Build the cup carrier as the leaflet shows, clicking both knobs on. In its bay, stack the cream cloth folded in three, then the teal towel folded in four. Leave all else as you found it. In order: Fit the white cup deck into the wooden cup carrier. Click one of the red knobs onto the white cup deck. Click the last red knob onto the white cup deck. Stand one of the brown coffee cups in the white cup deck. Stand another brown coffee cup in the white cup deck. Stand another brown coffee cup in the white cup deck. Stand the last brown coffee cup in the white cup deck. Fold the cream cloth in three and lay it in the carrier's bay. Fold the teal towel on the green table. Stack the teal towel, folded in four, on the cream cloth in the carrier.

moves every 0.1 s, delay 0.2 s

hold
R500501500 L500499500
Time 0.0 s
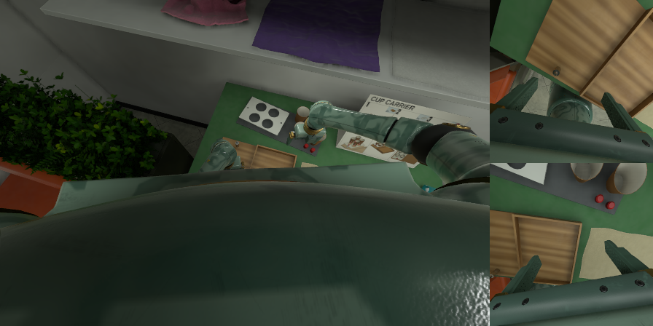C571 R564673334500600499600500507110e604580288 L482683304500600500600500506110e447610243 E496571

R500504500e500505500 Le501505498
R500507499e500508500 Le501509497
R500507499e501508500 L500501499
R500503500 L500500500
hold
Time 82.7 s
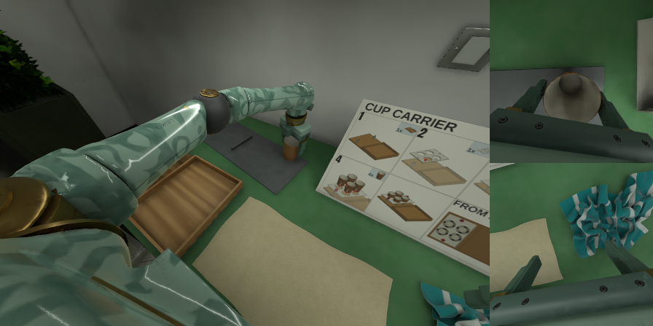C546 R597582248500600499583500444110e625546185 L547609378512599508550501413082e480545334 E534546

L500500500500500500497
hold
L499500500500500500497
hold
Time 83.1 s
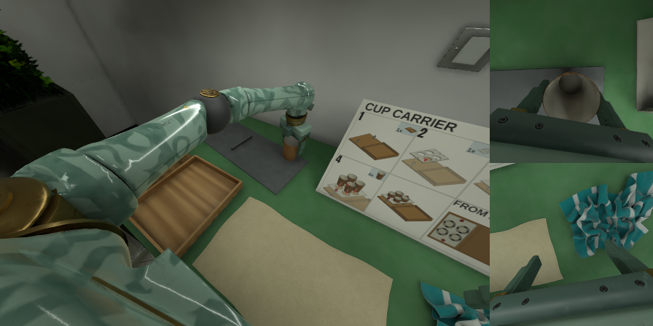C546 R597582248500600499583500444110e625546185 L547609378512599508550501413075e480545334 E534546

hold
L500499499500500500497
hold
hold
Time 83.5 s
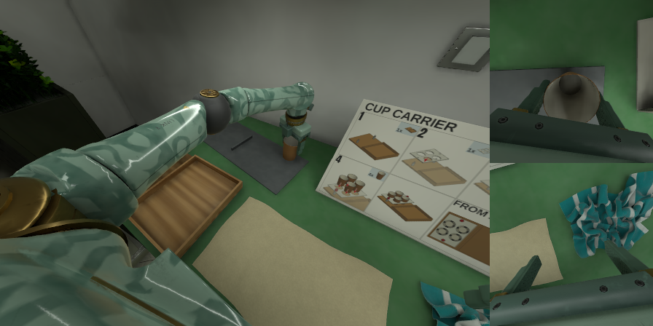C546 R597582248500600499583500444110e625546185 L547609378512599508550501413072e480546334 E534546

hold
L500493500500500500497
L499486500
L494475499
L486468498500501500500
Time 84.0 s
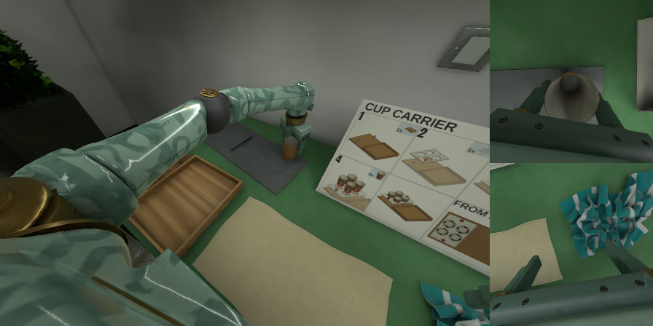C546 R597582248500600499583500444110e625546185 L547608377512599508550501413070e480545334 E534546

L471467496500503500500
L457471493499504500497
L444477492499504500496e435484512
L438483492500505500508e433487507
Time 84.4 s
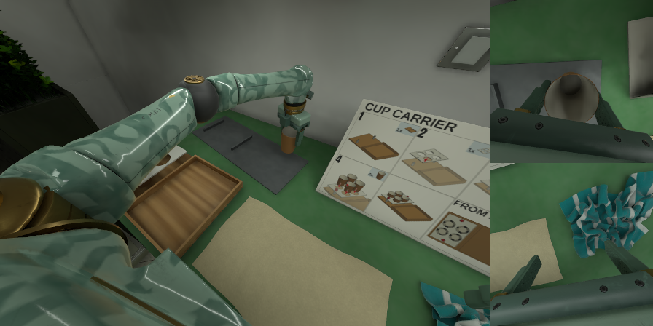C546 R597582248500600499583500444110e625546185 L541597377512599508549501413069e470539337 E534546

L435490491499505500508
L434495490499505500500
L433499490499506501500
L432500491499506501500
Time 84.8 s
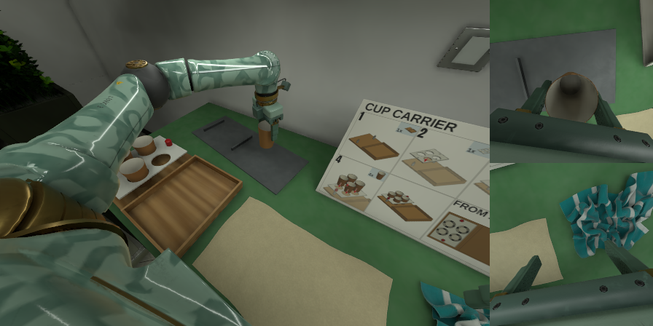C546 R597582248500600500583500444110e625546185 L517589374514599508543501410068e443534341 E534546

L433500491499505501500
L433500490500505501500
L433500490500506501500
L432500490499506500500
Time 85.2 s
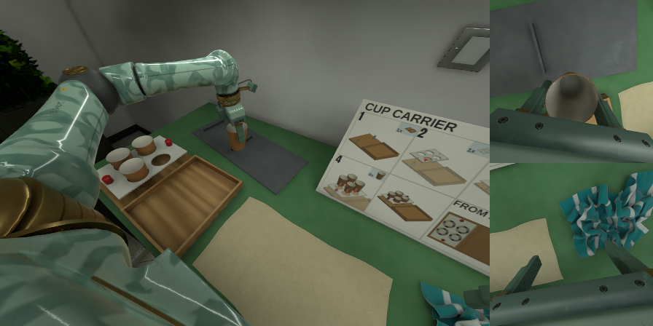C546 R597582248499600499583500444110e625546185 L490589370514599506536500407068e417536334 E534546

L432500491499505500500
L432501491500505501500
L433501491500505501500
L433502491500506501500
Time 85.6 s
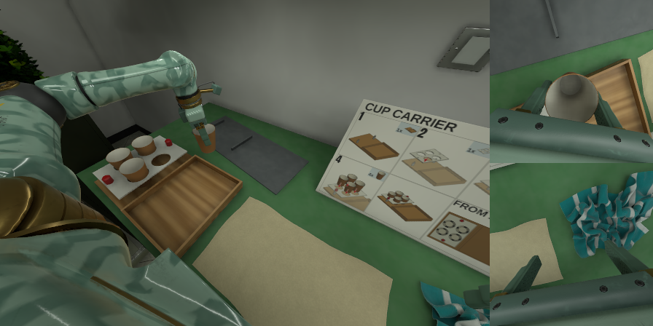C546 R597582248500600499583500444110e625546185 L462589366515599505528500404068e395538321 E534546

L436503491499505501500
L441504491499504501500e478507467
L456503493500503501500
L471502496500503500500
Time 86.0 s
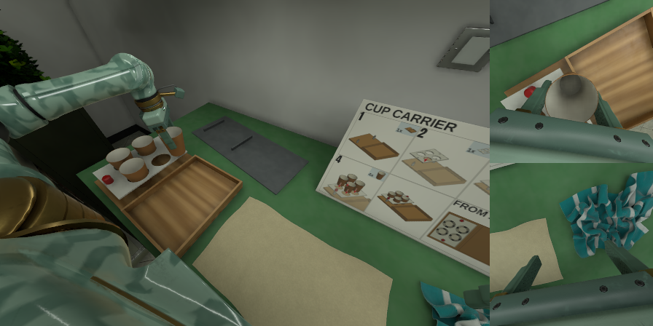C546 R597582248500600499583500444110e625546185 L435589363515599504521500402068e381539304 E534546

L486501498
hold
hold
hold
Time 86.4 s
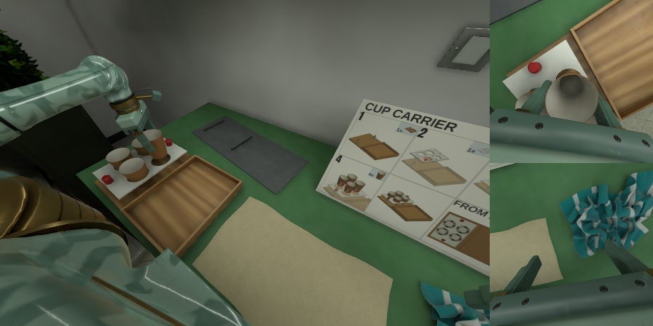C546 R597581248500600499583500444110e625546185 L422590361515599503517500401068e377541296 E534546

hold
L499504500
L498511500
L497521500
L498528500
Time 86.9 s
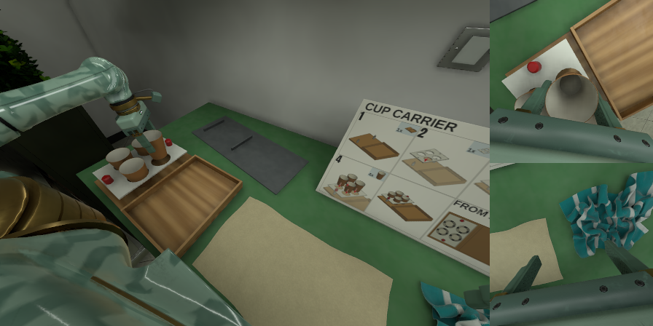C546 R597582248500600499583500444110e625546185 L421592361515599502517500401068e377541296 E534546

L499528500
L500525500
L500518500
L500511500
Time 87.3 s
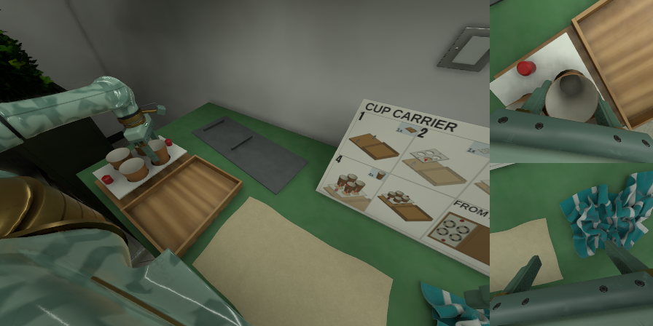C546 R597581248500600499583500444110e625546185 L421603361515599502517500401068e377542296 E534546

hold
L499501499
hold
hold
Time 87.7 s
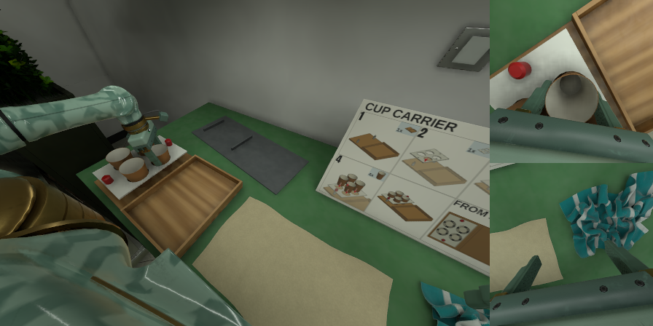C546 R597581248500600499583500444110e625546185 L421607361515599502517500401068e377542297 E534546

E498500
E482501
E453503
E418505
E389507
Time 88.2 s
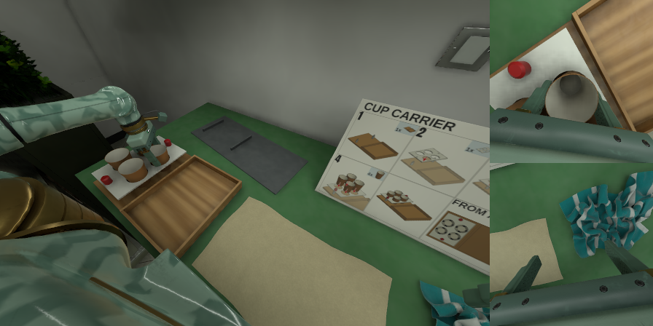C546 R597581249500600499584500445110e626546186 L419607359515599503519500402068e376542295 E534546

E376508
E381508
E404507
E439504
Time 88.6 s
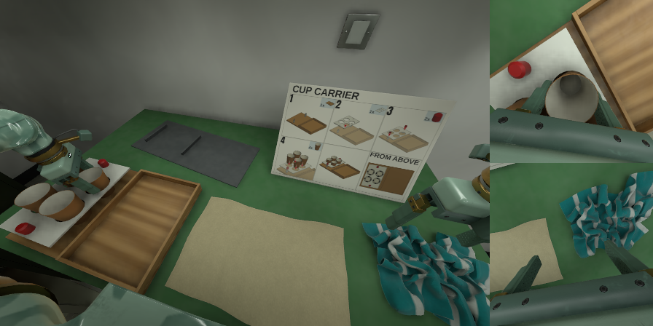C547 R582581286500600499598500482110e633545238 L376607319513599508555500416068e361541243 E511547

hold
hold
hold
hold
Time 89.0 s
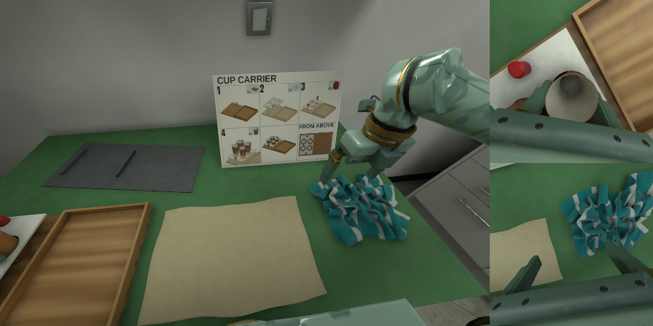C549 R560581310500600499599500514110e624545282 L354606275509599512579500439068e365541198 E492549

hold
hold
R495503506500504500500 L500499500500500501510
R488508514500510500500 L500499500500500501517
R478513526500518500500 L500498500
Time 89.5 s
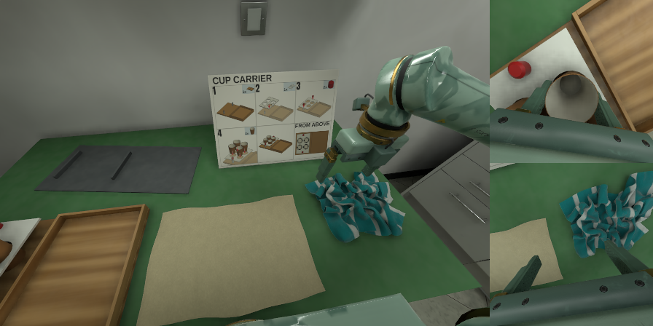C549 R559581311500600499599500515110e623545283 L353606273509599512580500440070e365541196 E491549

R471515535501524500484 L500494500500500500505
R470512535501524500500 L500485500
R475507529501520501460 L502476499e500503498
R483503520501513501472 L512470501
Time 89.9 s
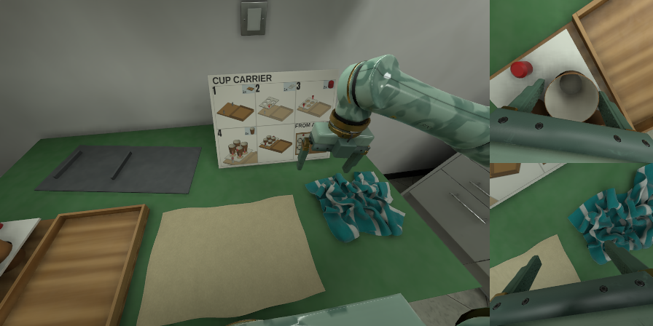C549 R549586322501600499599499488097e615548292 L353604273508599512580501440090e365541196 E491549

R489503513501509500481 L524469504500499500500
R489510514501510500500 L539474508499499500500
R486517518500512501500e482514510 L552481511498499500500
R484521520500513501500 L561488513498499500500
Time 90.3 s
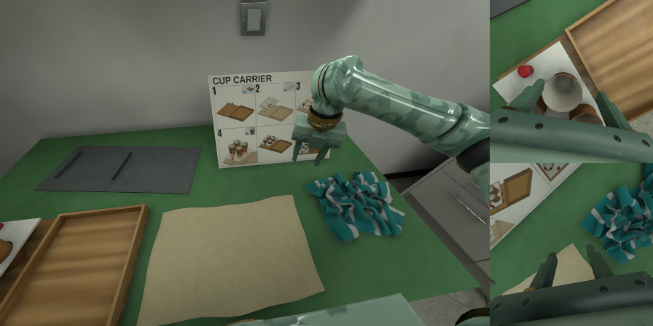C549 R543589331501600499595499469051e606549300 L360592274508599512580501440090e366541195 E491549

R485520518501512500500 L565493514498498501500
R490513511501508500500 L566497514498498500500
R496505504 L566499514498498500500
R499500501 L567500514
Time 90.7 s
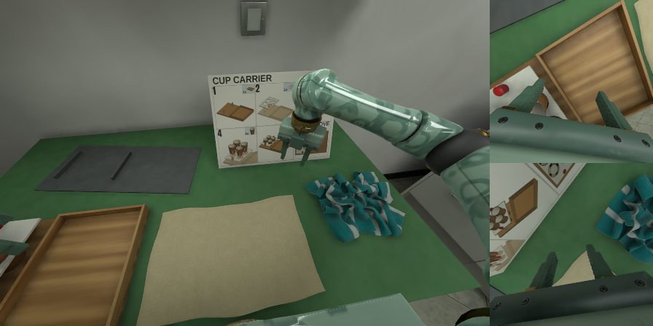C549 R536597338500600499588499453051e599554304 L385588279505599510582501442090e364539202 E491549

L568500514499499500500
L567500514498498500500e505493568
L567500514498498500500e512490573
L567500512499498500500e520488573
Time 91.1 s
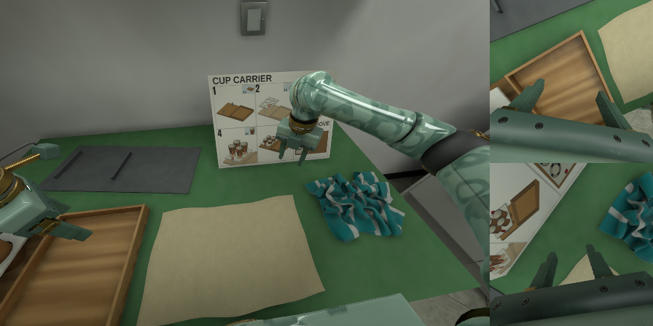C549 R536597339500600500588500452051e598555304 L412588285504600508583501444090e362538223 E491549

L569500508499499500500
L569500505498499500500
L569500503498499500497
L569500502498498500500
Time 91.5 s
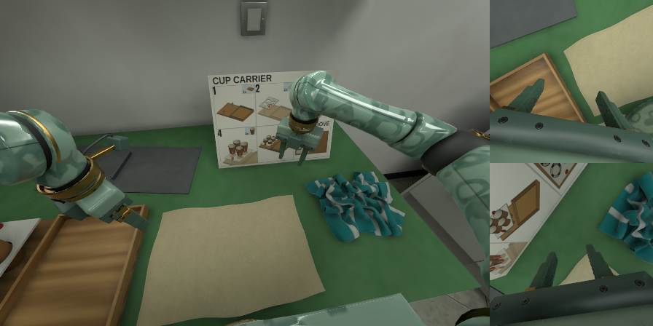C549 R536597339500600500588500452051e598555304 L439588290502600506584501446090e370533253 E491549

L569501501
L569501501499498500497
L568502502498498500500e568495540
L568506502498498500497e567502533
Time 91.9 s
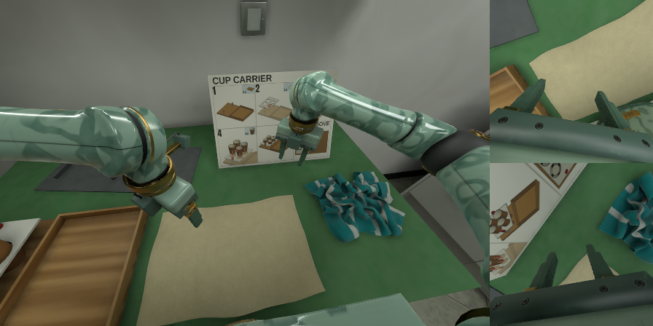C549 R536598339500600500588500452051e598555304 L467588291501600504585501448084e391527280 E491549

L566511502
L562517502499499499497
L556520502499498499500
L543518501499499500497
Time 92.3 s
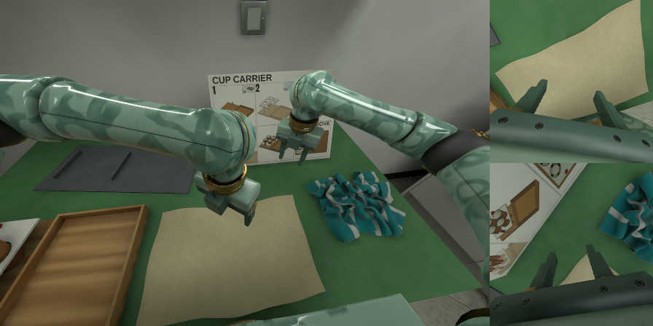C549 R536597339500600500588500452051e598555304 L494591291499600501587501450078e419526294 E491549

L528512501
L514506501500500499497
L505502500
L501500500500499499497
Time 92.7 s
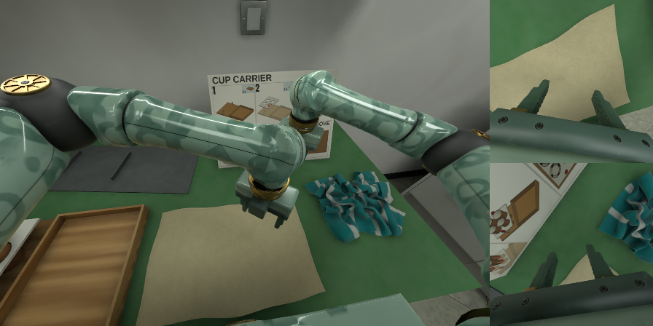C549 R536597339500600500588500452051e598554304 L510597292499600500587501451072e438530297 E491549

L500500500
L500500500500500500497
hold
L500499499501500500497
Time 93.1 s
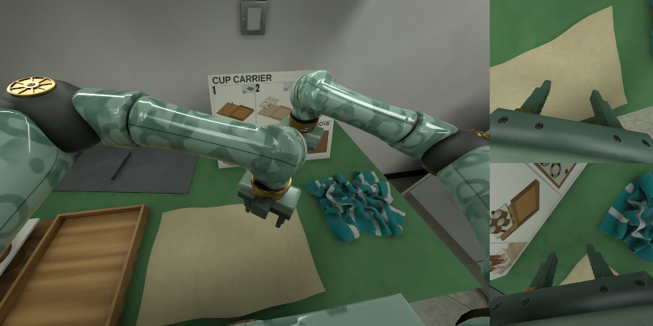C549 R536597339500600500588500452051e598555304 L510598292500600499588500452066e439530297 E491549

hold
L500500499500500500497
B500500501
L500500500500500500497 B496497507
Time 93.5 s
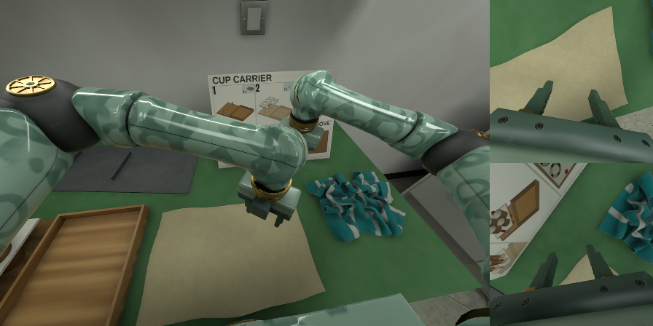C549 R536597339500600500588500452051e598555304 L510598292499600500588501452060e439530297 E491549

B491491519
L500499499500500500497 B484484533
L501499498 B479479546
L501499499500500500497 B474474557
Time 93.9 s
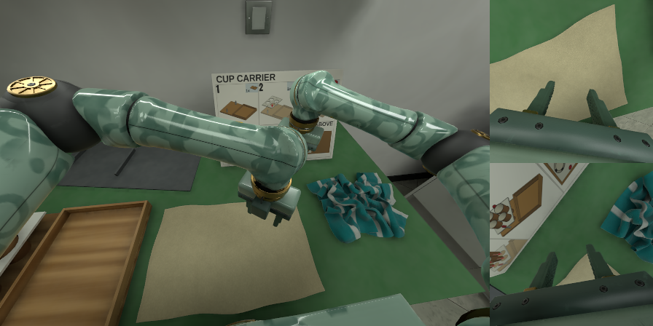C549 R536597338500600500588500452051e598555303 L510598292500600500588500452054e440530298 E491549

L500499499 B470469565
B467465572
B465463577
B465462580
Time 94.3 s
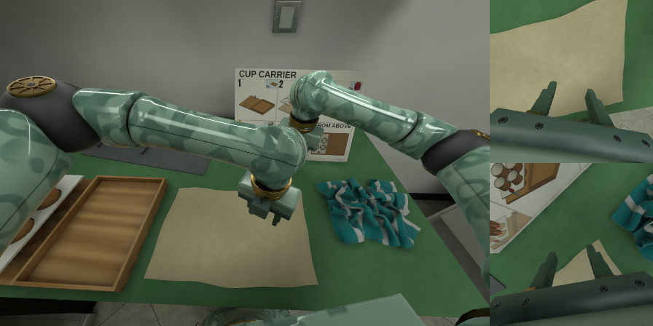C549 R536597338500600500588500452051e599554303 L510598292500600500588500452051e440530300 E491549

B465463579
B466464576
B468466571
B471470564
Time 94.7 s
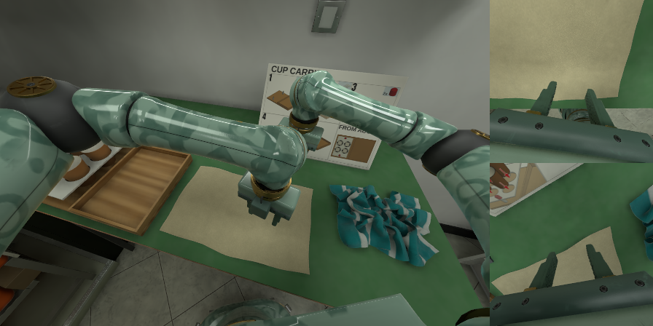C549 R536597339500600500588500452051e599555303 L510598292500600500588500452051e440530301 E491549

B475475554
B480480543
B485486531
B492492518
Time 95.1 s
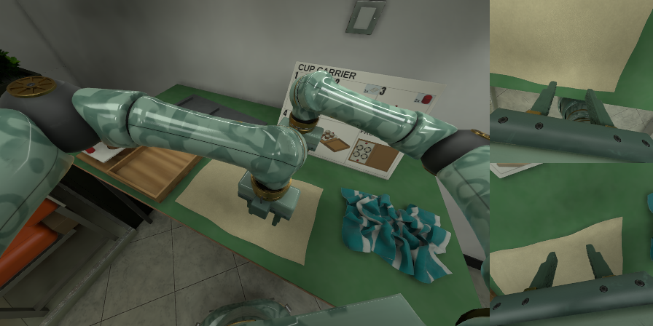C549 R536597339500600500588500452051e598555304 L510598292500600500588500452051e439530299 E491549

hold
hold
hold
hold
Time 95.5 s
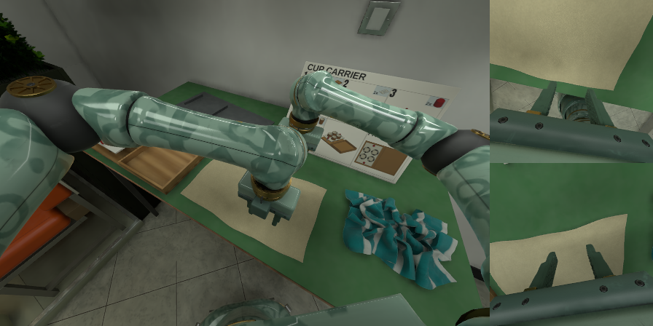C549 R536597339500600500588500452051e598555304 L510598292500600500588500452051e439530297 E491549

R500508498500501500500 L499508498
R500519497 L497519498500501500500
R500533496500502500500 L495532497500502500500
R499541496501503500500 L494540497500503500500
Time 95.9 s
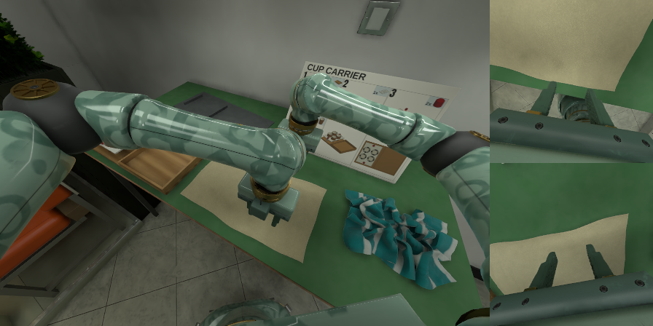C549 R536600338500600500587500451051e598555304 L510600292499600500588500452051e439531297 E491549

R499541496501503500500 L496540497
R500535497 L497535498501501499500
R501525498e498518493 L499525499501501499500e499522498
R500517499 L499516499e500516498
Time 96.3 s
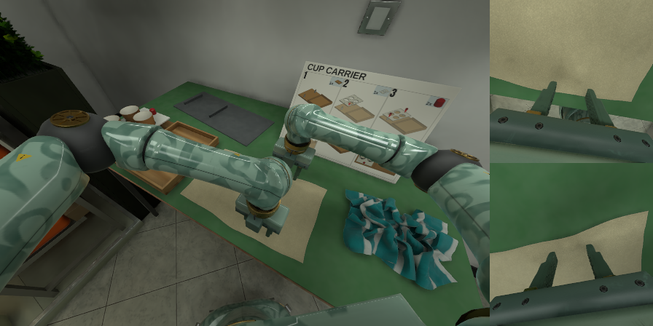C549 R535615337500600500586500448051e598564301 L508616291500600500586500449051e438542298 E491549

L500508499
R500502500
R500502500500500500497
R500502500500500500509
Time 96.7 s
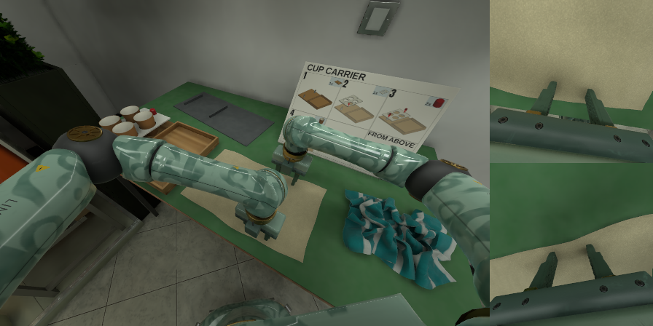C549 R536622337500600500586500448051e597570299 L508621291500600501586500448051e438548297 E491549

hold
hold
hold
hold
L500502500
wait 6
R500502500500500500492 L500502500500500500492
hold
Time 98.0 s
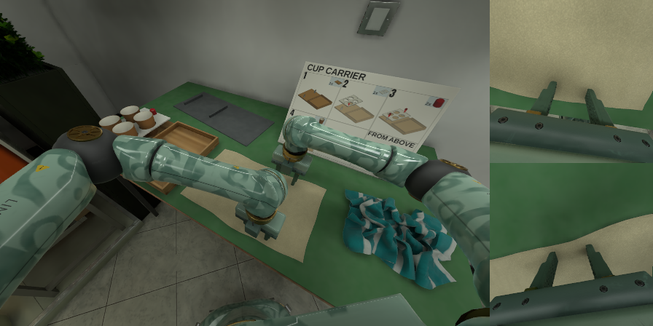C549 R536621337500600500586500448050e597569299 L508621291500600500586500448051e438548297 E491549

R500502500500500501492 L500502499500500500492
hold
R500502500500500500492 L500502499499500500492
hold
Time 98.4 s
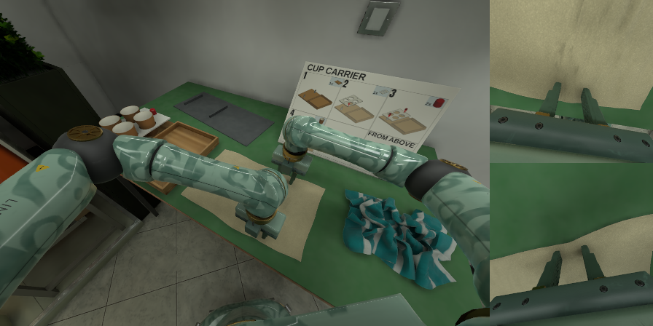C549 R536621337500600500586500448035e597570299 L508621291500600501586500448036e438548297 E491549

R499502500500500500492 L500502500500500500492
hold
R499502500500500501492 L500502500500500500492
hold
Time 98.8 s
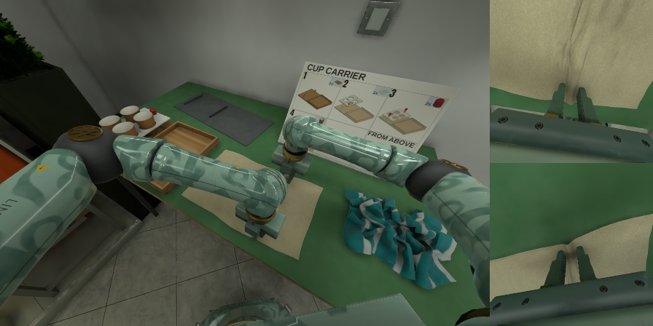C549 R536621337501600500586500448020e597569299 L508621291500600500586500448021e438548297 E491549

R500502499500500500495 L500502500500500500495
hold
R500502500500500500497 L500502499500500500497
hold
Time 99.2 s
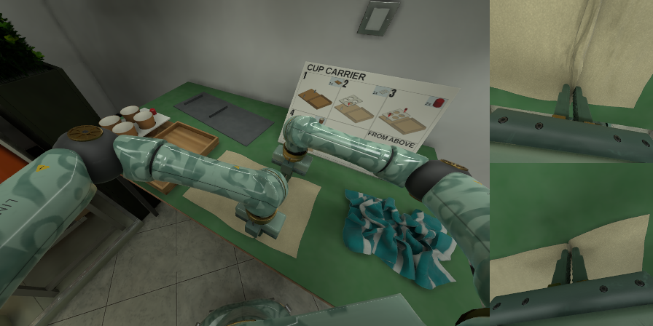C549 R536621337500600500586500448006e597570299 L508621291500600500585500448008e438548297 E491549

L500502500500500500497
hold
hold
hold
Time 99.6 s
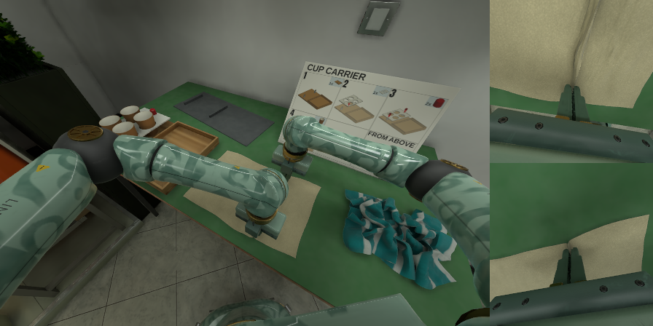C549 R536621337500600500586500448002e597569299 L508621291500600500585500448002e438548297 E491549

R499499500 L499498500
R498494501 L498494501
R496485502 L496485502
R493476503500500501500 L493476503
R489467504501500502500 L490467504501499501500
R486461506501499502500 L487461506501499503500
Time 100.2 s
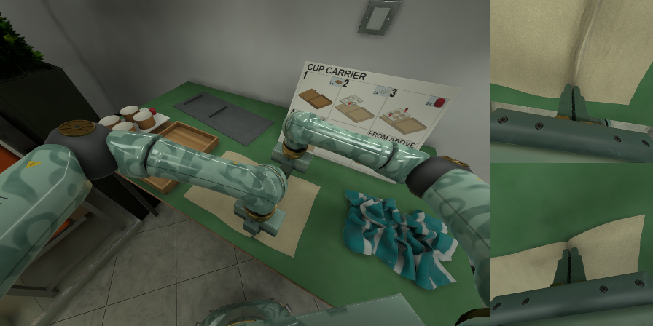C549 R535618337500600500586500448002e597568300 L507617292500600500585500448002e437546297 E491549

R482456508502499503500 L484456508501500504500
R480453509502500504500e488477513 L481453508502500504500
R479451509502500505500e487476513 L480451509502499504500e487462493
R480450508502499505500e486474512 L481451509502499505500e488462491
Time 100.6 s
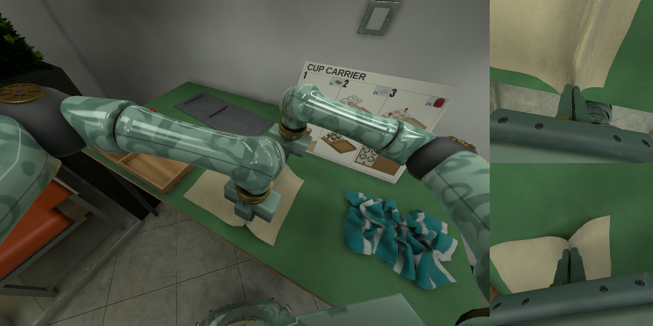C549 R528601340496600503586505449002e594559305 L501601295496600502586504449002e433532297 E491549

R480451509503499504500e485473511 L481451509502500505500e489462489
R480451509503499504500e483472510 L481450509503500505500e489462486
R479451508503499504500e483472509 L480451508502499505500
R479450509502500505500e482471507 L480451509502499505500
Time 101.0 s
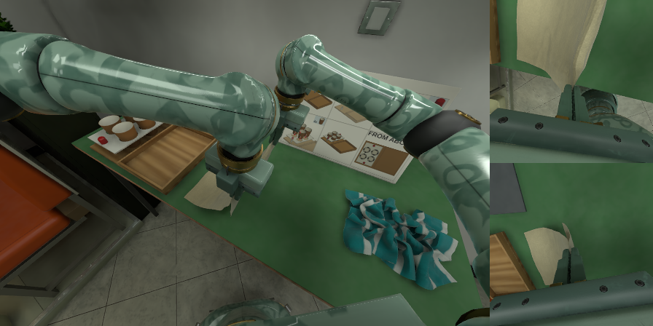C549 R520580344490599506586512450002e588548310 L493580299490599506586511450002e427516293 E491549

R479451509502500505500e481471506 L481451509502499505500
R479451509503499504500e480471504 L481451509503500504500
R481454508503499504500e479473503 L482454508503500504500
R482457507503500504500e481475501 L483458507502499504500
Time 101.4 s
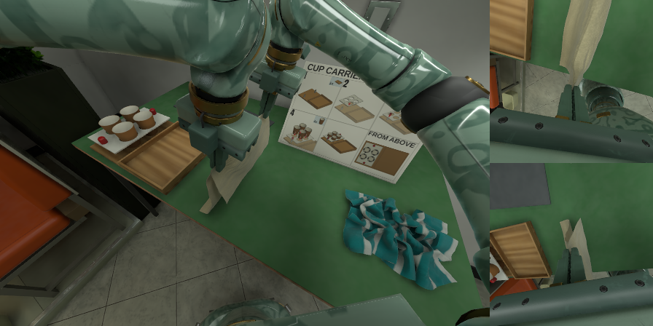C549 R511560348483598509585519451002e580536313 L485559303484598509585519451002e423501286 E491549

R487468505502500503500 L488468505501499504500
R492479504501500502500 L492479504
R496490502 L496490502501500501500
hold
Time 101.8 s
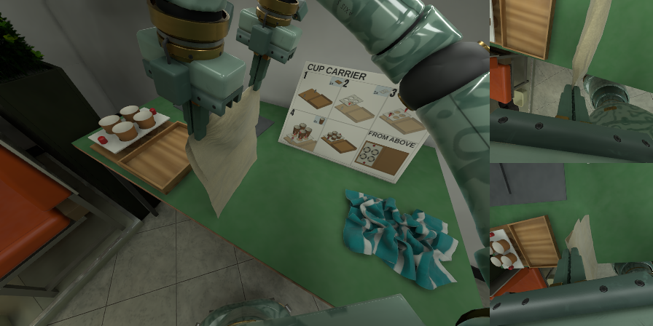C549 R504544351479597511585524452002e572525314 L479544305479597511585524452002e421491279 E491549

hold
hold
hold
hold
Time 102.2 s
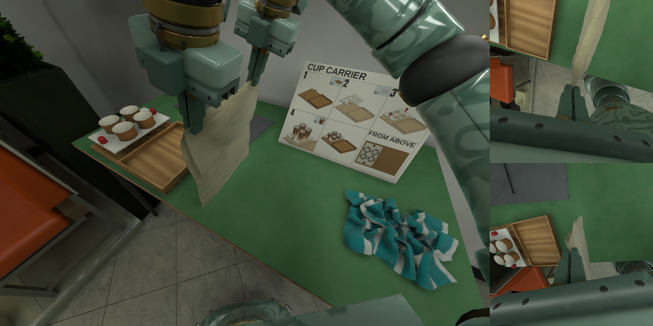C549 R504542351478597511584525452002e571523314 L478542306479597512585524452002e420490278 E491549

hold
hold
L500500499
hold
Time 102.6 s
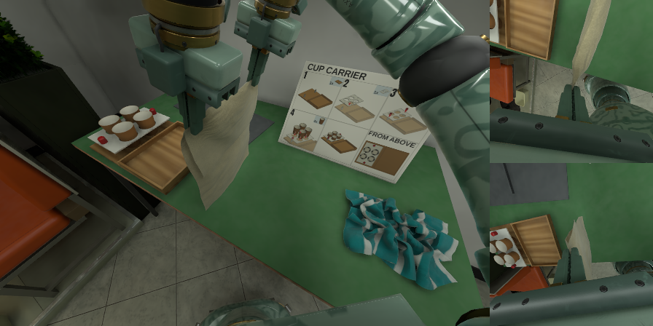C549 R504542351478597511584525452002e571523314 L478542306479597512585524452002e420490278 E491549

hold
hold
hold
hold
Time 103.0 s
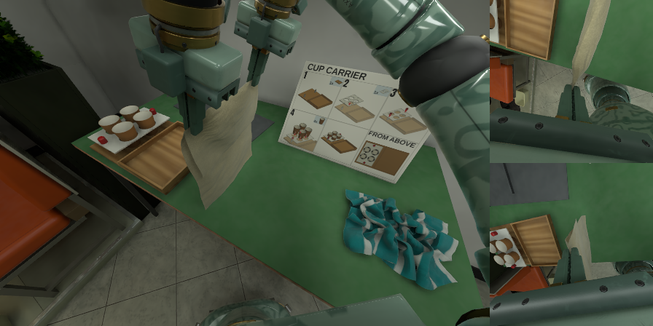C549 R504543351478597511584525452002e571523314 L478542306479597512584524452002e420490278 E491549

hold
hold
B502502500
B505506500
